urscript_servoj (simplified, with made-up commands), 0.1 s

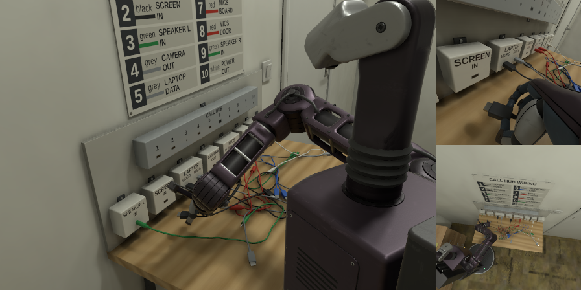R joints 105 4 -120 108 -126 80 -13, 500 73 914, 31 35 -89, 74 -68 -1, 8, tips 14 24 90, 17 53 91, 6 38 53, -9 36 47, -18 36 43. Torso joints 625. Base. Camera -171 314 1422, 82 -41 -40, -46 -89 -5
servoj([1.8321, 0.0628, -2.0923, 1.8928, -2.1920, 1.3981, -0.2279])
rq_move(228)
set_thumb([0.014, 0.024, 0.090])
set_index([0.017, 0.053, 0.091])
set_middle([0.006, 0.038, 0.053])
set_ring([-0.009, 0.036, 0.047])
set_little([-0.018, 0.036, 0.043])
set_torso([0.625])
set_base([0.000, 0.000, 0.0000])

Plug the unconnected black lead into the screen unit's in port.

servoj([1.9158, -0.0436, -2.1377, 1.7612, -1.9657, 1.4158, -0.1259])
rq_move(255)
set_thumb([0.018, 0.045, 0.079])
set_index([0.019, 0.033, 0.076])
set_middle([0.006, 0.037, 0.053])
set_ring([-0.009, 0.035, 0.047])
set_base([0.000, 0.000, -0.0001])
